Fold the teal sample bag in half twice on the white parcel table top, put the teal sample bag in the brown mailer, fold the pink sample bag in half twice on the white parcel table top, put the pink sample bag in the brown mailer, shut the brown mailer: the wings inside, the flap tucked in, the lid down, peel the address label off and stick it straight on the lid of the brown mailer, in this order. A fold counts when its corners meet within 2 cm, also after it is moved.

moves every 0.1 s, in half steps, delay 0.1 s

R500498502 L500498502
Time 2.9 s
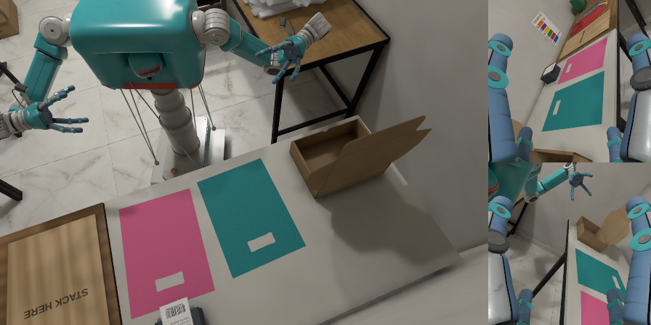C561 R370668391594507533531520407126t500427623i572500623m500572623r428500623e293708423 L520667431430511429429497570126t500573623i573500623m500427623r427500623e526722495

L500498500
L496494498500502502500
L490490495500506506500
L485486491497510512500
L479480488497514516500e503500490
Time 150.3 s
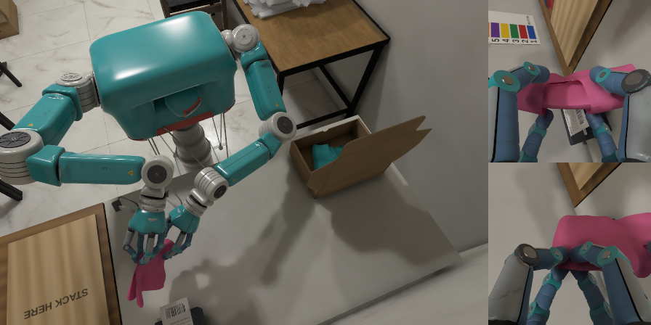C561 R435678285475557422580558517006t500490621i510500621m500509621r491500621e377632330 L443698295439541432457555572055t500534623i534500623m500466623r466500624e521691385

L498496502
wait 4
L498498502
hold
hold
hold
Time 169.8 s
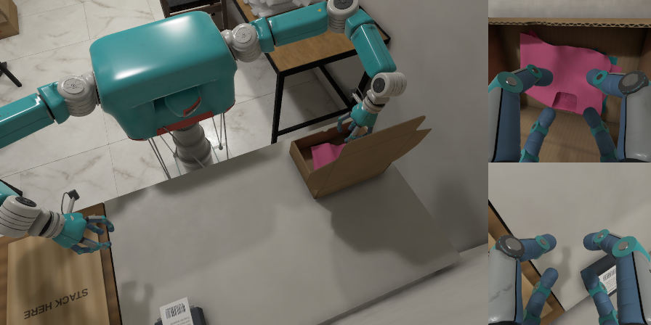C561 R400695302545589502566468432040t500473623i527500624m500527623r473500623e318648345 L585708391475596488538521590048t500531623i531500623m500469623r470500623e573647464

L513510493e501502490
hold
hold
hold
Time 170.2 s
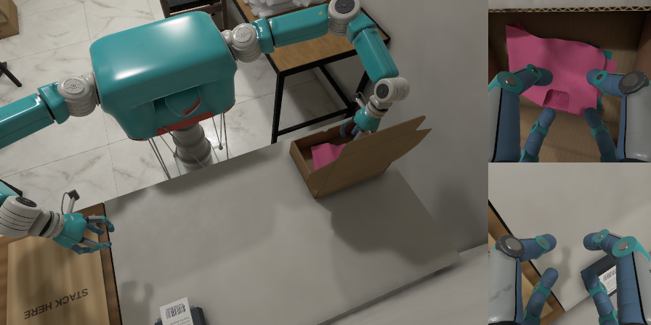C561 R400695302545589502566468432040t500473623i527500624m500527623r473500623e318648345 L587710390475596487538522590048t500531623i531500623m500469623r470500623e573648463

hold
L500498502
hold
L500498504
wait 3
L492504493503502492500t500506500i506500500m500494500r494500500
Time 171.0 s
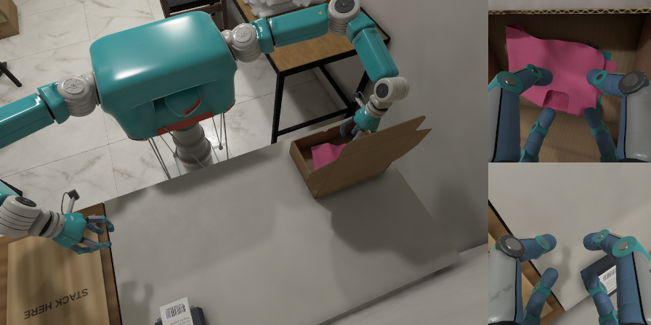C561 R400695302545589502566468432040t500473623i527500624m500527623r473500623e318648345 L587710391475596487538522590048t500531623i531500623m500469623r470500623e573647463

L483512483505508484500
L472522472510514477500
L469530465512516471500
L472534468510514473500
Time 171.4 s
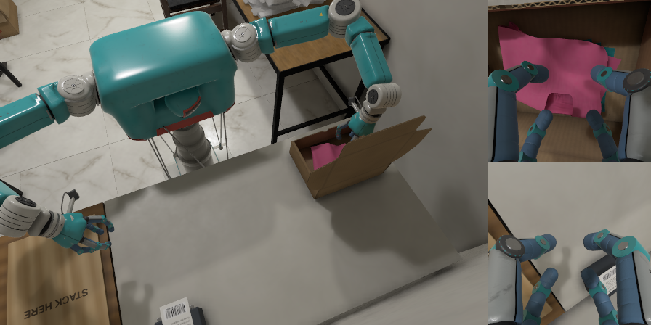C561 R400695302545589502566468432040t500473623i527500624m500527623r473500623e318648345 L584713387485599493545513588059t500536623i536500623m500464623r464500623e573648459

L480532472508512481500
L492528477
L500526480500502498500
L503524484500502498500
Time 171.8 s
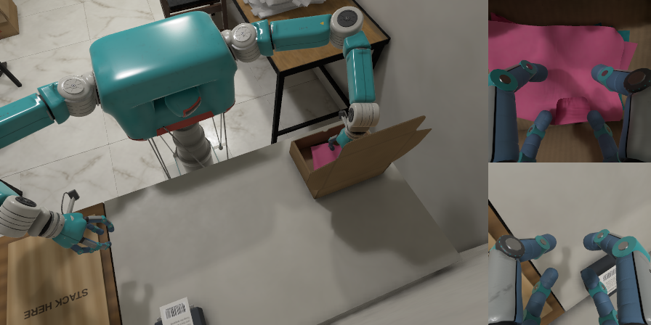C561 R400695302545589502566468432040t500473623i527500624m500527623r473500623e318648345 L580721381499600500553500585060t500537623i537500623m500463623r464500623e574651450

L503522486
L503518486
L505518488
L505516492
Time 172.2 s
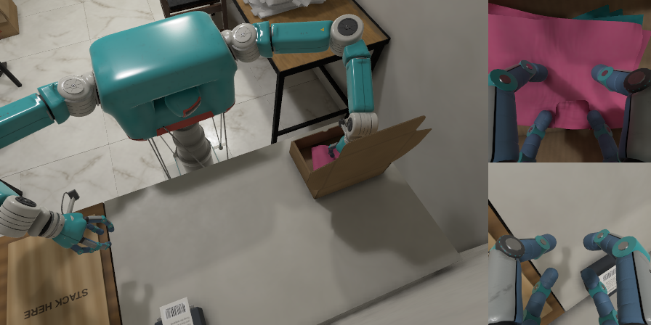C561 R400695302545589502566468432040t500473623i527500624m500527623r473500623e318648345 L581726377500600500554500584060t500537623i537500623m500463623r464500623e574654446

L502514494
L500510494
L500506496
hold
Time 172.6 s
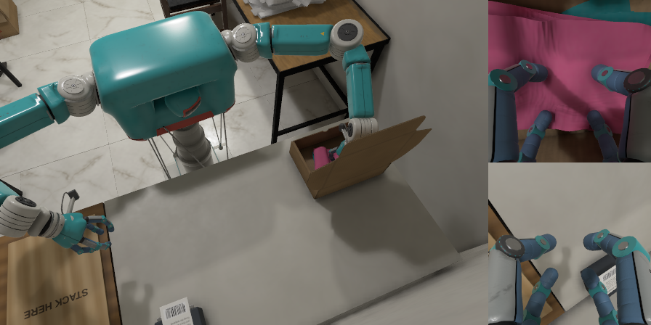C561 R400695302545589502566468432040t500473623i527500624m500527623r473500623e318648345 L582730375500600500554500584059t500537623i537500623m500464623r464500623e574656443

hold
Lm500498501
Li500500501
hold
L500500502
L500490502m500498501
L500478504500498500500
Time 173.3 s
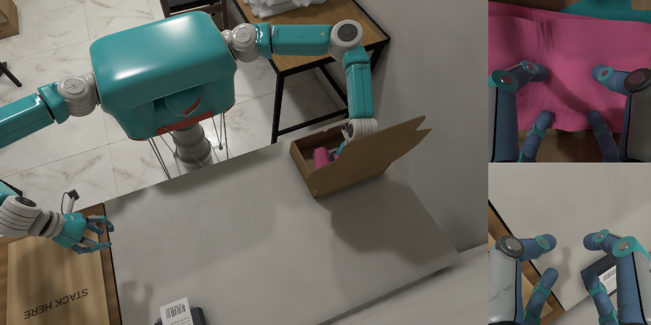C561 R400695302545589502566468432040t500473623i527500624m500527623r473500623e318648345 L582730375500600500554500584060t500537623i536500624m500464623r464500623e574656443

L501462508500496502500
L505450518498494506500m500500499
L507448535495490510500i500500499m500501499
L510450549493488515500
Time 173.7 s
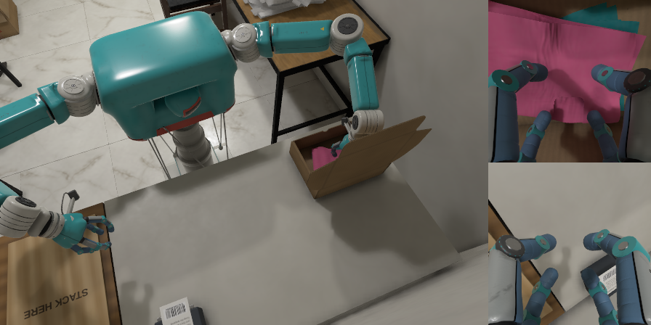C561 R400695302545589502566468432040t500473623i527500624m500527623r473500623e318648345 L583722378497600498551503586061t500537623i537500624m500463623r464500623e574653447

L512450557491488517500
L512452557493488517500
L508460545495490516500
L507472533495492510500
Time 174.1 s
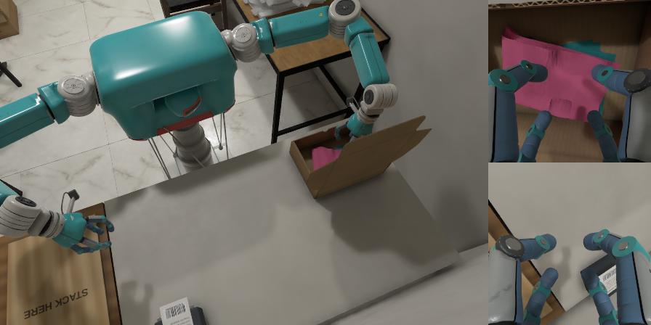C561 R400695302545589502566468432040t500473623i527500624m500527623r473500623e318648345 L585711389485598491542514590060t500537623i537500623m500463623r464500623e573648461

L505486518498496506500
L500494506
L500496500500500500500
hold
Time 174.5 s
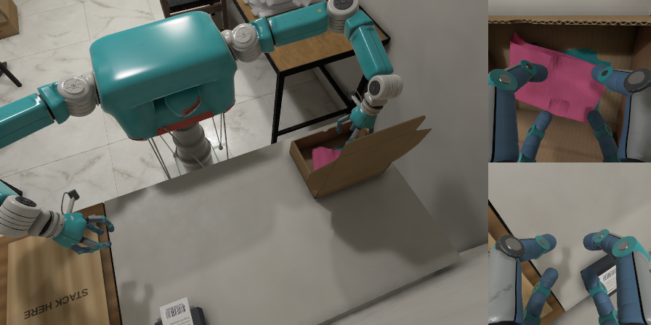C561 R400695302545589502566468432040t500473623i527500624m500527623r473500623e318648345 L585709392481598489539517591060t500537623i537500623m500463623r464500623e573647465

hold
hold
Lt500497501i499500501m500501501r501500501
Lt500482503i495500503m500505503r506500502
Lt500464499i488500507m500512507r512500507
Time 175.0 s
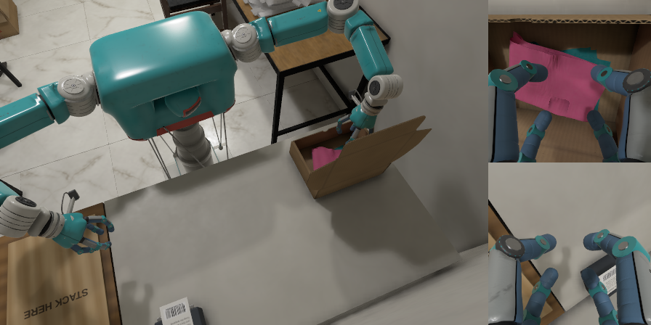C561 R400695302545589502566468432040t500473623i527500624m500527623r473500623e318648345 L586709392482598489539517591058t500535624i536500623m500463623r464500624e573647465

Lt500451490i483500507m500517507r516500506
Lt500457485i485500504m500515504r514500504
hold
hold
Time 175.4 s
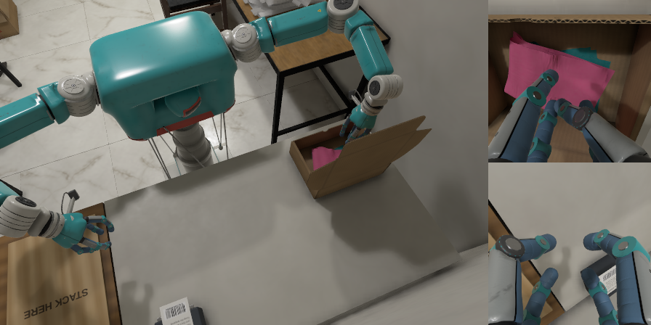C561 R400695302545589502566468432040t500473623i527500624m500527623r473500623e318648345 L586709392482598489539517591000t500484616i523500631m500477631r477500631e573647465

Lt500496496i496500499m500505499r504500499
Lt500500499i492500493m500509493r510500492
Lt500508504i496500480m500509479r505500480
Lt500514507i499500467m500505465r497500467
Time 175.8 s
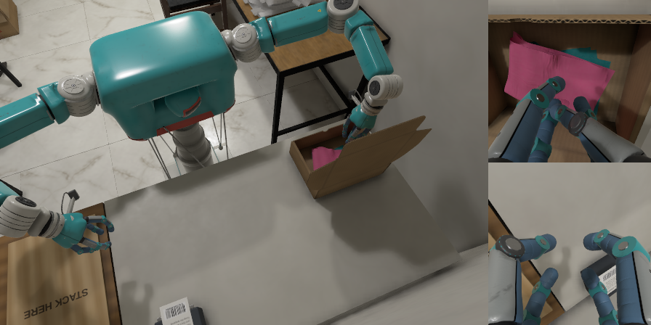C561 R400695302545589502566468432040t500473623i527500624m500527623r473500623e318648345 L586709392482598489539517591000t500483615i513500627m500480629r488500626e573647465

Lt500515508i508500469m500503467r492500471
Lt500513507i509500480m500505472
Lt500507503m500498490
Lt500504501i504500497m500496498r496500498
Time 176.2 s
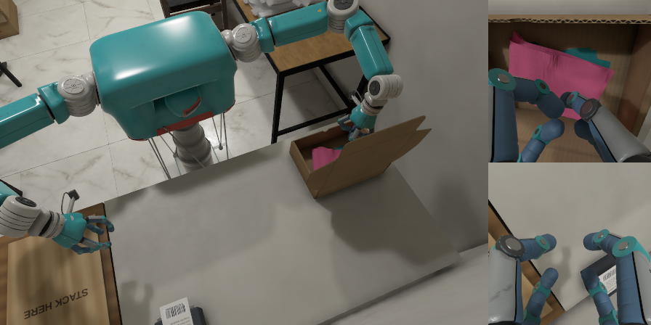C561 R400695302545589502566468432040t500473623i527500624m500527623r473500623e318648345 L586709392482598489539517591000t500497622i517500593m500483593r483500594e573647465

Lm500498498r498500497
Lt500501499
Lt500512503
Lt500514503
Lt500514503
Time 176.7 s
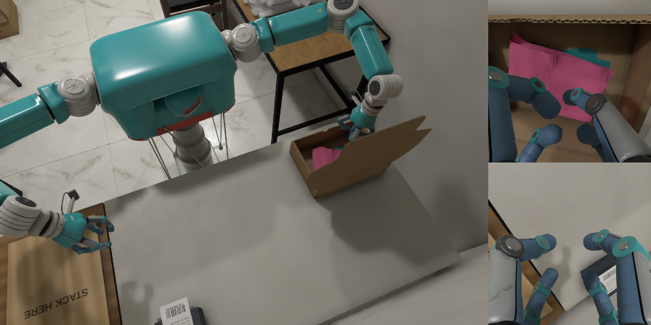C561 R400695302545589502566468432040t500473623i527500624m500527623r473500623e318648345 L586709392482598489539517591011t500506624i520500591m500481591r481500591e573647465

Lt500519504
Lt500536505
Lt500535503
Lt500534498
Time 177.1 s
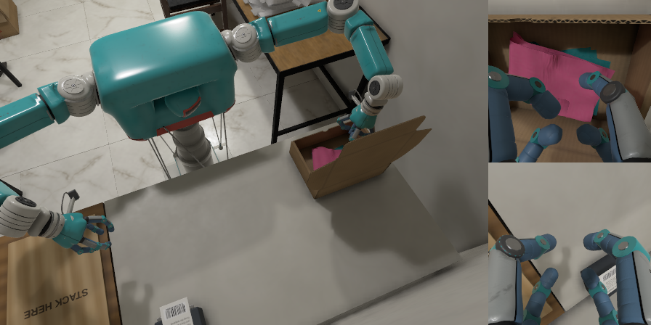C561 R400695302545589502566468432040t500473623i527500624m500527623r473500623e318648345 L586709392482598489539517591035t500529629i520500591m500481591r481500591e573647465

Lt500532492
Lt500529489
Lt500526487
Lt500524484
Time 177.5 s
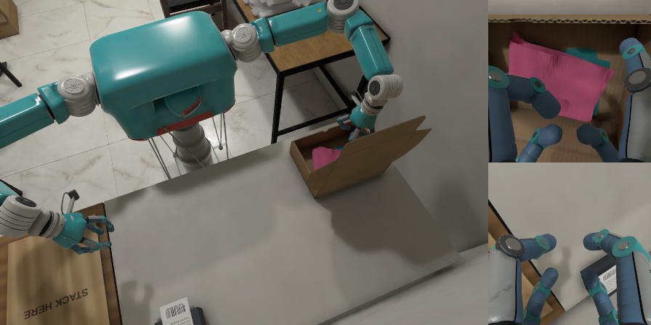C561 R400695302545589502566468432040t500473623i527500624m500527623r473500623e318648345 L586709392482598489539517591082t500576622i520500591m500481591r481500591e573647465

Lt500518486
Lt500488506
Lt500480513
Lt500480512
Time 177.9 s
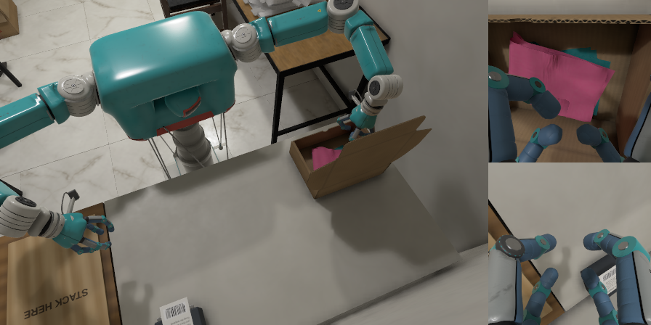C561 R400695302545589502566468432040t500473623i527500624m500527623r473500623e318648345 L586709392482598489539517591098t500592611i520500591m500481591r481500591e573647465

Lt500483506
Lt500486503
Lt500488501
Lt500488499
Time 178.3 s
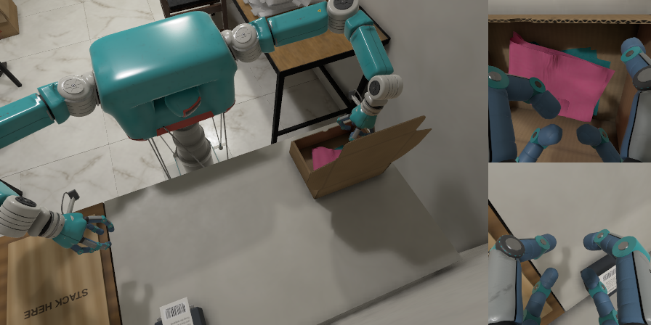C561 R400695302545589502566468432040t500473623i527500624m500527623r473500623e318648345 L586709392482598489539517591072t500566624i520500591m500481591r481500591e573647465

Lt500489499
hold
Lt500496499
Lt500496499
hold
Lt500497499
L498504496498498498500
L497514488496496496500
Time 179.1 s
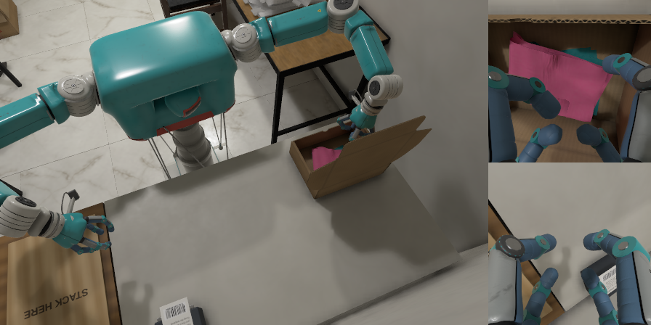C561 R400695302545589502566468432040t500473623i527500624m500527623r473500623e318648345 L586709392482598489539517591054t500548622i520500591m500481591r481500591e573647465

L494528479496494494500
L492540471495492490500e504504480
L492546475495492492500
L495546488496494496500t500501500
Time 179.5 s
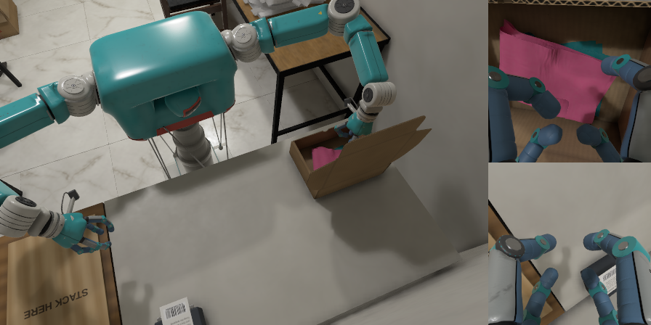C561 R400695302545589502566468432040t500473623i527500624m500527623r473500623e318648345 L585717386489598485535518592053t500547622i520500591m500481591r481500591e573648462

L496542498
L498530502
L498516502
L498506502
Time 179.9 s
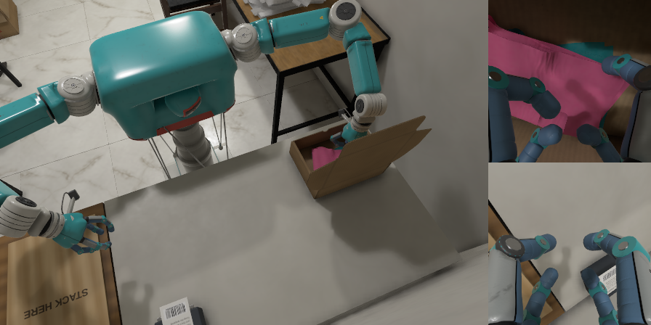C561 R400695302545589502566468432040t500473623i527500624m500527623r473500623e318648345 L584725385490598484533518593054t500548622i520500591m500481591r481500591e574651460

hold
hold
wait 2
L500502502
L502506502
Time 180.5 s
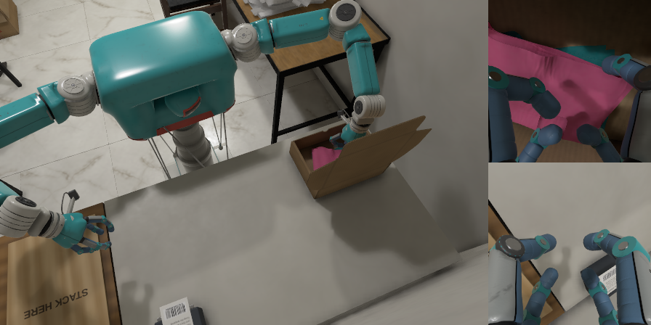C561 R400695302545589502566468432040t500473623i527500624m500527623r473500623e318648345 L584726385490598484533518592054t500548622i520500591m500481591r481500591e574651460

L502512502
L500516500
L500514500
L500508502
